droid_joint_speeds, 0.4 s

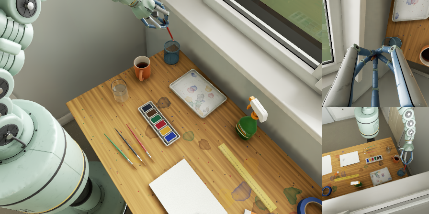R joints 22 20 -4 17 -48 9 -63, 666 -349 259, 37 -52 -77, 18 85 -49, 4, tips 0 -6 191, 7 -2 192, 6 8 190, -5 7 190, -7 -2 191. Torso joints 246. Camera -154 -458 975, 49 8 -87, 16 -99 0

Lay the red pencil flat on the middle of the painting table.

[0.02, -0.01, 0.00, 0.01, 0.00, 0.01, 0.07, 1.00, 0.000, 0.000, 0.000, 0.000, 0.000, 0.000, 0.000, 0.000, 0.000, 0.000, 0.000, 0.000, 0.000, 0.000, 0.000, 0.000]
